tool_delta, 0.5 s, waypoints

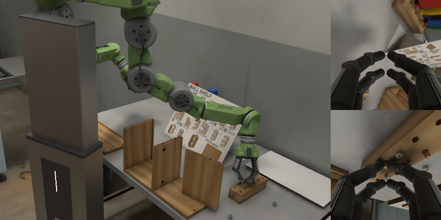R 365 841 1215, -2 91 -42, 100 0 -6, 5, tips 18 -11 146, 18 10 145, -18 8 145, -18 -8 145. L -97 708 1842, 64 74 -20, 71 -67 -23, 3, tips 19 10 147, 18 -10 147, -18 -9 146, -18 10 147. Base. Camera 909, 2 41 91, 100 -5 0

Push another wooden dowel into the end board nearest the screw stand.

R498500495500500500495t500501500i500498499m500500500r500500500 L500500500500500500501i500501500m500501500r500499500 B500500500
